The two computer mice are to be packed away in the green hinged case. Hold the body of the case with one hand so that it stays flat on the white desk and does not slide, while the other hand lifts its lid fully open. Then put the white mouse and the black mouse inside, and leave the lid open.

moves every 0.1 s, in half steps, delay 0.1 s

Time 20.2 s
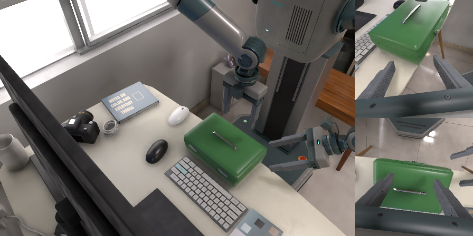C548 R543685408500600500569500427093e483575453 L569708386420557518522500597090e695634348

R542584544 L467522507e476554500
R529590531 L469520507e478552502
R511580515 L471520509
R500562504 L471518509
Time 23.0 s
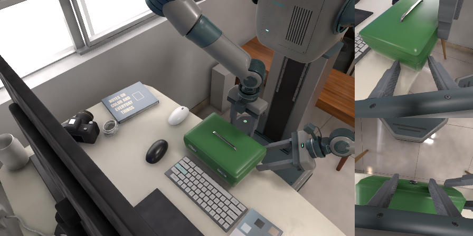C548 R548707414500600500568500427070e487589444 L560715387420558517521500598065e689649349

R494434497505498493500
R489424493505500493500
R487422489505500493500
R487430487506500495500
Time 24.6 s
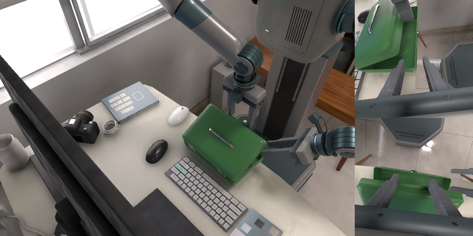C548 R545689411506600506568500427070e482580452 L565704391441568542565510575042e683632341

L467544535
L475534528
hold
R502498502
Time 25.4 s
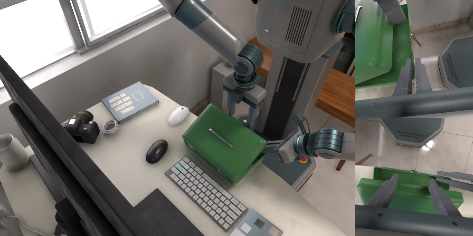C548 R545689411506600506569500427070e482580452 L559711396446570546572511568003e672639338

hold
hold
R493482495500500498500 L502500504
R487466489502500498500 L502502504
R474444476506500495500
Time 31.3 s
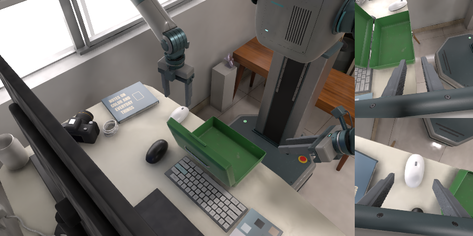C548 R489698447500600500582500443090e450592512 L576690383446571546572510568035e694622346

hold
R500520500
R500544498
R502576498500500502500e490574481
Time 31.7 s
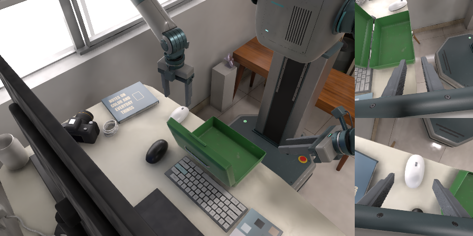C548 R489699447500600500582500443090e450592512 L576690383446571546572510568035e694622346

R500592498e489590485
R500592500e492584483
R500582502
R500562502
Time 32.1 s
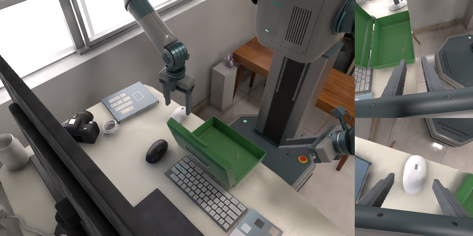C548 R489712447500600501582501443090e449604509 L575690383446571546572510568035e694622346

R502544502
R500524500
hold
R500502502
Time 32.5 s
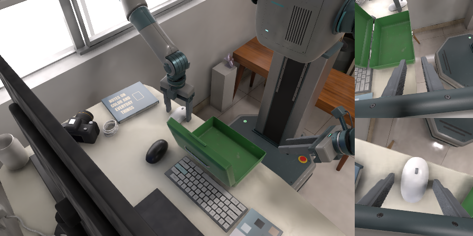C548 R489721447500600501582501443090e449610507 L576690383446571546572510568035e694622346

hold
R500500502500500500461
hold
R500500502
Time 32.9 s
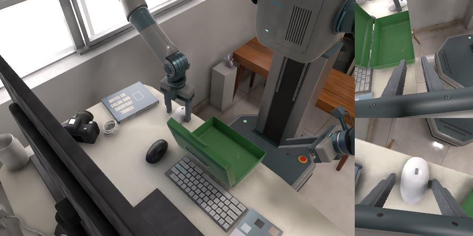C548 R489721447500600500582500443069e449610507 L576690383446571546572510568035e694622346

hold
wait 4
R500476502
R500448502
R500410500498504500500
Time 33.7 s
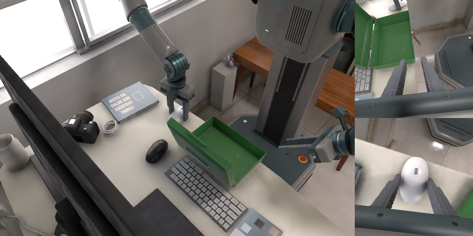C548 R489721447500600501582501443060e449610507 L576690383446571546572510568035e694622346

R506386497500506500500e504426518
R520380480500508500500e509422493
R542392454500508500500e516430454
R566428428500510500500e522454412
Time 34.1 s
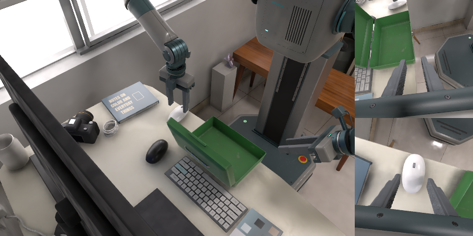C548 R490705446499600500581500441054e449600510 L576690383446571546572510568035e694622346

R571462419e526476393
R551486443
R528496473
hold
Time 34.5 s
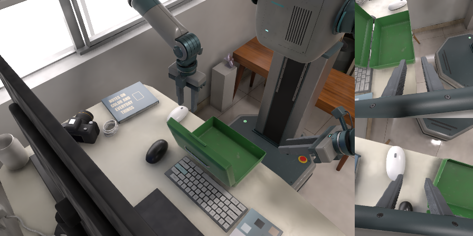C548 R500696434499600500578501438051e453594496 L576690382446571546572510568035e694622346

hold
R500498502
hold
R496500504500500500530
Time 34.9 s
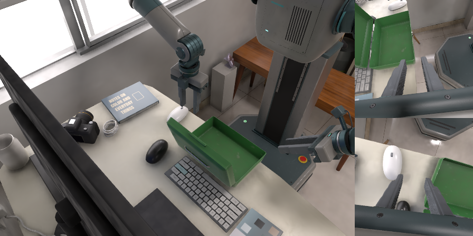C548 R501696434499600500578500438051e453594495 L575690383446571546572510568035e694622346

R486510521
R468522541500500500534
R448536563500498500500
R437550576
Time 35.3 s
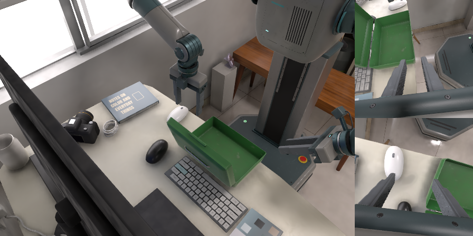C548 R499697435499600500578501438087e452595497 L576690382446571546572510568035e694622346

R442574570500498498500e481548576
R459592552e486560547
R477598530e493560513 L500498502
R489588515
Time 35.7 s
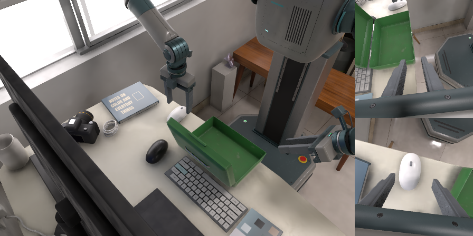C548 R490708446500600500579500438087e449602510 L576690383446571546572510568035e694622346

R497566506
R500546504
R500524502
R500512502
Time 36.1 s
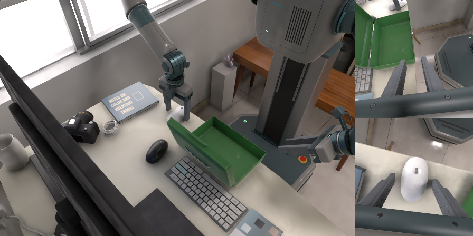C548 R488720448501600500579500438087e448610509 L575690383446571546572510568035e694622346

hold
hold
R500504502500500500465
hold
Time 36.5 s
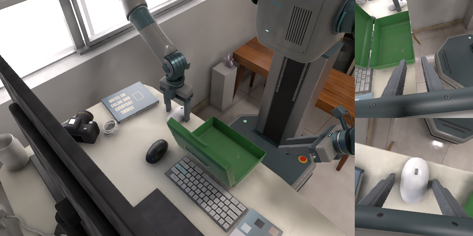C548 R489721448500600500579500438087e448611509 L576690383446571546572510568035e694622345

hold
hold
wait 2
R500480502
R500452502
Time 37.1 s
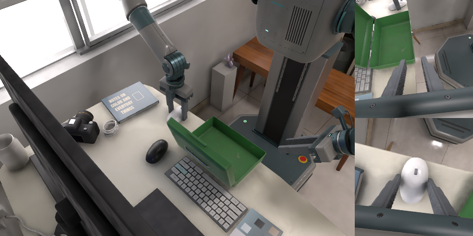C548 R489721448500600500579500438060e448611509 L576690383446571546572510568035e694622346

R500412500
R506382497500504500500e504424518
R522376480500506500500e511420489
R542388454500508500500e516426454
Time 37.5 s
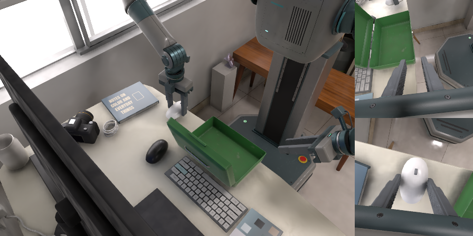C548 R489711447500600500579500438060e448604511 L575690383446571546572510568035e694622346

R566424428e522450410
R582458406500506500500e531474375
R591484395500506500500e539492356
R596496391500506500500e546504351
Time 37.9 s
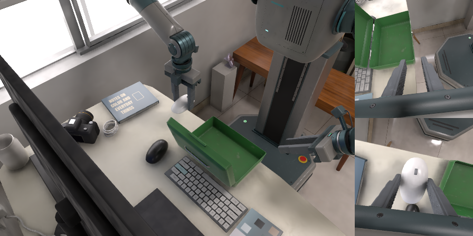C548 R497696438500600500576500435060e452594500 L576690383446571546572510568035e694622346

R598498390498506498500e555506356
R598498390498506498500
R598498390498506498500
R596498391498506500500
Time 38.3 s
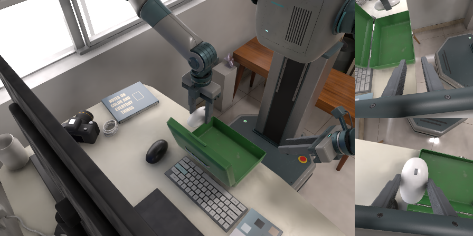C548 R512696420500600501574501433060e460594477 L575690383446571546572510568035e694622345

R596498389498506500500e577516380
R596500391498506500500e584514386
R593514395498506500500e585526394
R584536408498506500500e580540406
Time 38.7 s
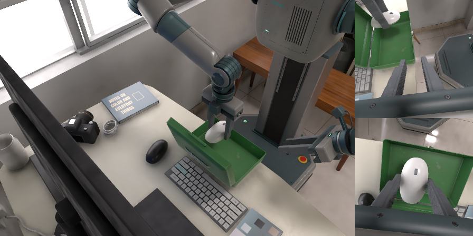C548 R528696401500600501571501430060e472596457 L576690383446571546572510568035e694622345

R558572436498506500500e560562430
R531600465e536576456
R509606489e516576478
R500594500e507566489
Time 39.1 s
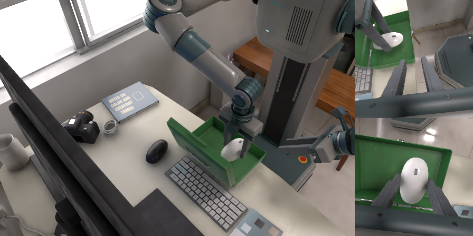C548 R539705389500600501569501428060e483604443 L576690383446571546572510568035e694622345

R498568504e505548493
R500548504e507534493
R500526504
R500512504500500500518
